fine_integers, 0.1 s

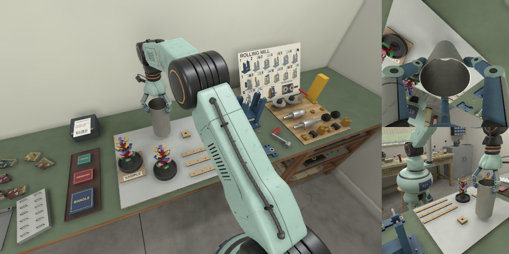R 633 -80 202, 0 0 -100, -12 -99 0, 80, tips 0 -48 146, 42 23 147, -43 23 147. Base. Camera 38 164 736, 56 -40 -73, -58 -82 0
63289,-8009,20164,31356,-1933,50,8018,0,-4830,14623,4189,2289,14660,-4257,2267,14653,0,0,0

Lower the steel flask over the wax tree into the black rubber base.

63233,-8092,21164,31356,-1937,65,6532,0,-2321,14110,466,308,13276,-428,323,13278,0,-5,0
